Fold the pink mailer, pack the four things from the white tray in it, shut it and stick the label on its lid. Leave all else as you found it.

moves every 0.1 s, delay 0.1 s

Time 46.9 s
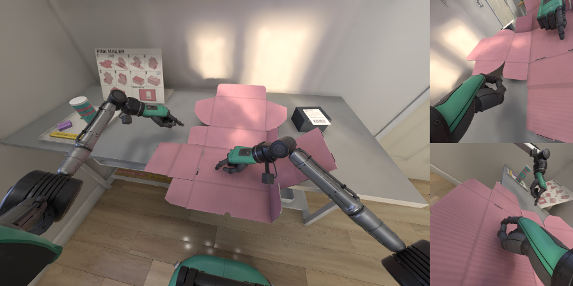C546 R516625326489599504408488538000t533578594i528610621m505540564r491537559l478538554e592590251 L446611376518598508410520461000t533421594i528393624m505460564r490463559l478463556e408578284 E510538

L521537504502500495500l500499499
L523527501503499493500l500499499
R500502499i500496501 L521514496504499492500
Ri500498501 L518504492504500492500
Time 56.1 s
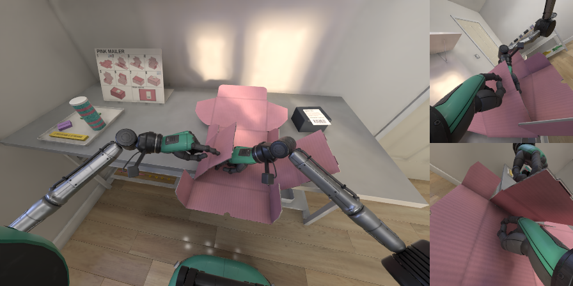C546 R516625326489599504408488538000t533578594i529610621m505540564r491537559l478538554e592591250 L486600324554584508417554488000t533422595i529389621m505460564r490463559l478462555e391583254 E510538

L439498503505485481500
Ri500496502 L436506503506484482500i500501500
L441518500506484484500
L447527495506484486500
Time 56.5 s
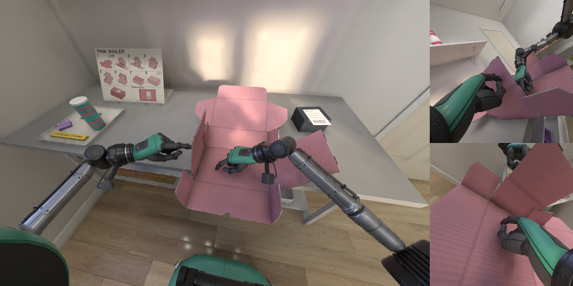C546 R516625326489599504408488538000t533578594i529610621m505540564r491537559l478538554e592591251 L465599326569568525436573478000t533422595i529390622m505460564r490463559l478462555e393588233 E510538

Ri499497501 L458532483506487487500e532516460
L468535471506489488500i500499500e532511462
L482537463506493489500
L495540461506497489500
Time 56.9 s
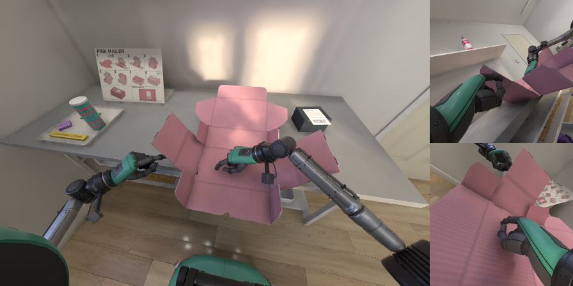C546 R516625326489599504408488538000t533578594i529610621m505540564r491537559l478538554e592590250 L446612319574549546458587474000t533422595i529390621m505460564r490463559l478462555e410596212 E510538

L508547465506501489500
L516553472506503490500e524514506
L525553479505505491500e519515517
Ri500496502 L530550484504505492500e518515523
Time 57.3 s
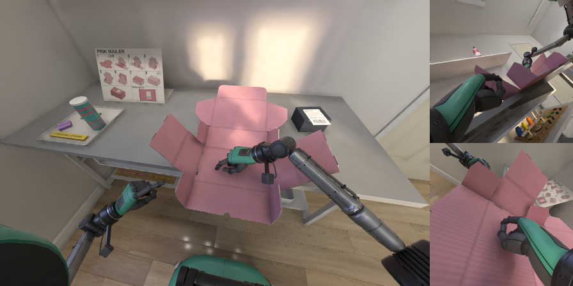C546 R515625326489599504408488538000t533578594i529610621m505540564r491537559l478538554e591591251 L448628307580535549470594482000t533422595i529390621m505460564r490463559l478462555e419600210 E510538

L536539487503505494500
L540527489502504497500
L540511490
Ri500496501 L537499491
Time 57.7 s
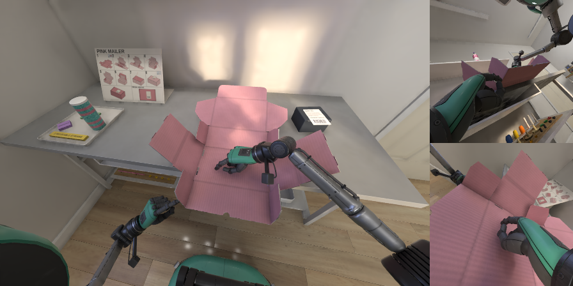C546 R516625326489599504408488538000t533578594i529611621m505540564r491537559l478538554e592590250 L465645300586525545478597489000t533422595i529390621m505460564r490463559l478462555e429606217 E510538

L528488491499499502500e504494477
L518481492498497503500e494489473
Ri500495502 L508475493498496504500e491486471
L502472496497495504500e490483471
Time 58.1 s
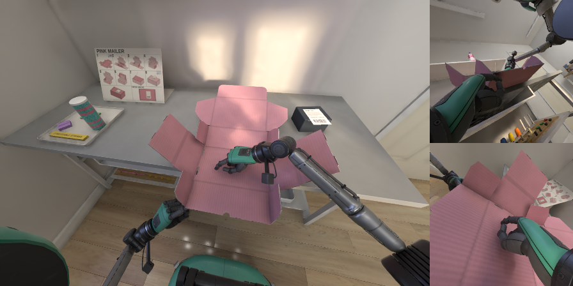C546 R515625326489599504408488538000t533578594i529611621m505540564r491537559l478538554e591590250 L475641297584528546476596487000t533422595i529390621m505460564r490463559l478462555e430603209 E510538

L499470500497493505500e486482473
L500469503496492506500e489482475
L501470508495492507500i500497499e499485477
Ri499495501 L502471512495491507500i500496498
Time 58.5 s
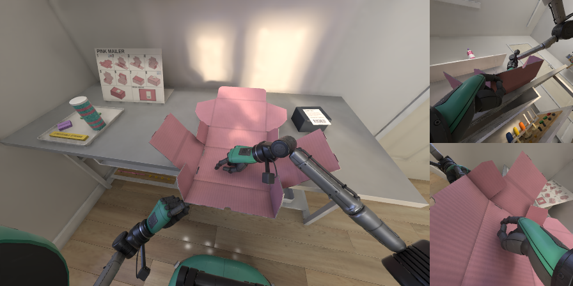C546 R516624326488599505408488538000t533578594i529610621m505540564r491537559l478538554e592590251 L475630297577536552470593480000t533422595i529395623m505460564r490463559l478462555e425596198 E510538

L503474517495491507500
L503477521494492507500i499493497
Ri501494503 L504480524493492507500
L504483525493492507500i499491497
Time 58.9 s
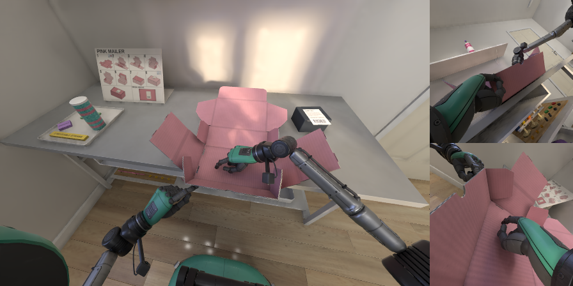C546 R516624326488599505408487538000t533578594i527611620m505540564r491537559l478538554e592590251 L475619303566548557463588469000t533422595i529397623m505460564r490463559l478462555e425592193 E510538

Ri502493503 L503489518496494505500i499490496
L501494506i499488496
Ri503492502 L499494485499500500500e497488487
L497488467498503500500i498492497
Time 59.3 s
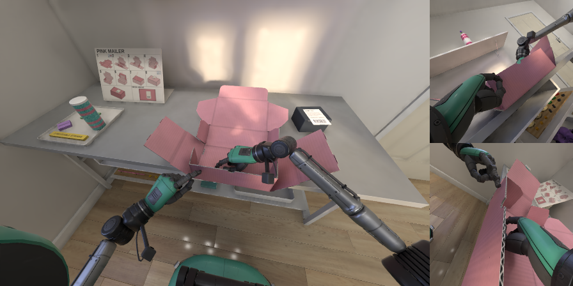C546 R516624326489599505409488539000t533578594i527611621m505540564r491537559l478538554e592591250 L476615309558556559460583461000t533422595i529392621m505460564r490463559l478462555e420591194 E510538

Ri503493502 L500477469498508498500i499493497
L503467483499513496500i500496499
Ri502494502 L504460502499517494500i501503502e462499527
Ri501494502 L502456518499520494500i501507503e453507550
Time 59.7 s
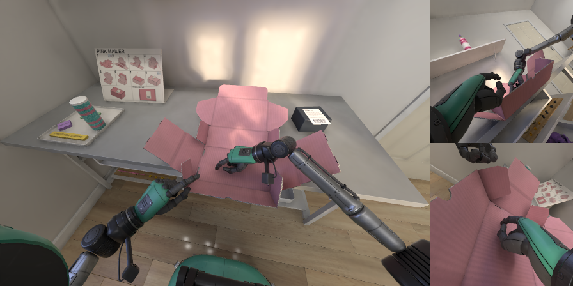C546 R515625326489599504408488538000t533578594i530609621m505540564r491537559l478538554e591590251 L477603299568555549458583465000t533422595i528383618m505460564r490463559l478462555e410584192 E510538

L498455529498522496500
Ri500495502 L495458535497523498500i500503501
L494463539498522502500
Ri499496502 L495468541499520506500e471487584
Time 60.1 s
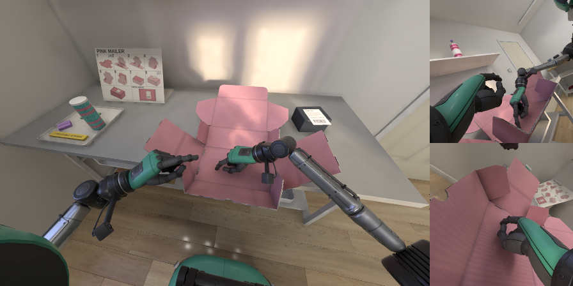C546 R516624326489599504408488538000t533578594i530608622m505540564r491537559l478538554e592590250 L477588307581552526453585475000t533422595i529389621m505460564r490463559l478462555e396586215 E510538

L498477541501516512500e476476579
Ri499497501 L499485541504512517500
L500491542506509520500e497477564
Ri499497501 L502495542507508523500e512488559
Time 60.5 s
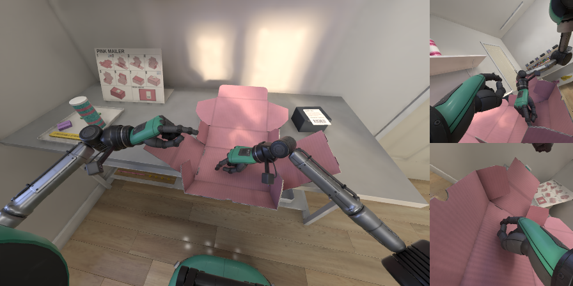C546 R516624326489599504408488538000t533578594i529608622m505540564r491537559l478538554e592590250 L476579323576565507436576489000t533422595i529390621m505460564r490463559l478462555e386578248 E510538

L503498543508508525500e525498559
Ri499497501 L505499546509508527500e531494561
L505499548509508527500
Ri500497501 L505500549509508526500
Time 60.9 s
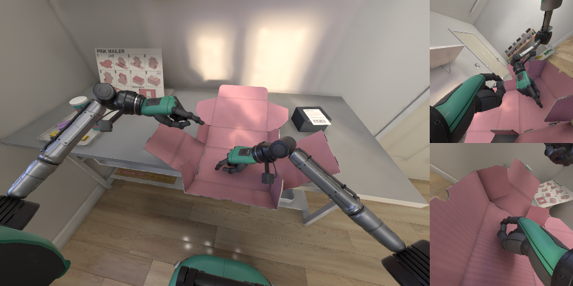C546 R516624326489599504408488538000t533578594i529609622m505540564r491537559l478538554e592590251 L476579341549587507413549506000t533422595i529390621m505460564r490463559l478462555e394574273 E510538

L505504545508508523500
Ri499498501 L506509539506506517500
L506511532504503510500
L504512522503501505500
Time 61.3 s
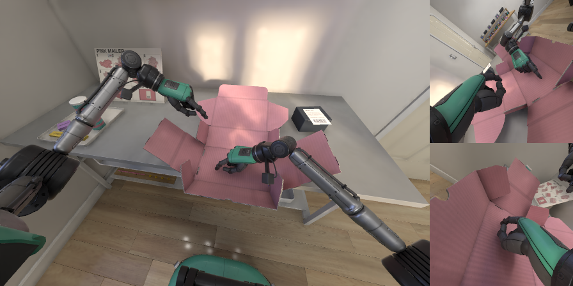C546 R515624326489599504408488538000t533578594i529609622m505540564r491537559l478538554e592590250 L476582360520597512403518519000t533422595i529390621m505460564r490463559l478462555e408566293 E510538

R500503500 L502509512
L501504505
hold
hold
